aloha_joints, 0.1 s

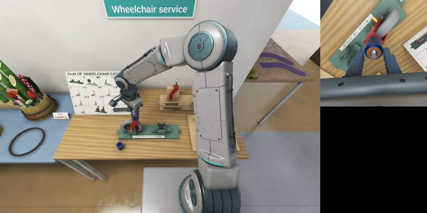R joints -2 36 46 109 -34 50 106, 439 289 209, 0 0 -100, 64 77 0, 36. Torso joints 602. Base. Head 0 51. Camera 0 150 799, 63 0 -78, 0 -100 0
[-0.038, 0.626, 0.805, 1.907, -0.589, 0.864, 1.842, 0.33, 0.602, 0.000, 0.000, 0.000, 0.000, 0.890]

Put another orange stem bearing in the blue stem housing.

[-0.036, 0.620, 0.809, 1.902, -0.581, 0.873, 1.837, 0.15, 0.602, 0.000, 0.000, 0.000, 0.000, 0.890]
